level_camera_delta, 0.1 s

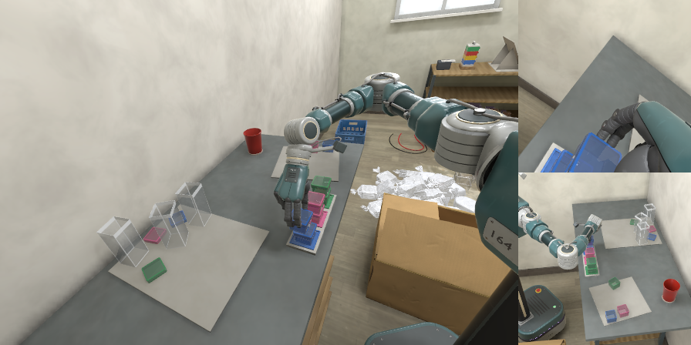R 48 464 463, 4 100 -3, -46 0 -89, 49, tips 18 13 124, 24 78 125, 6 77 125, -10 43 56, -22 42 51. Base. Camera 577, -7 56 83, 99 13 0

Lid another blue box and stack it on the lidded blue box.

R502502502500499499486t503546484i498477495m500476492r500500500l500500500 B500500500
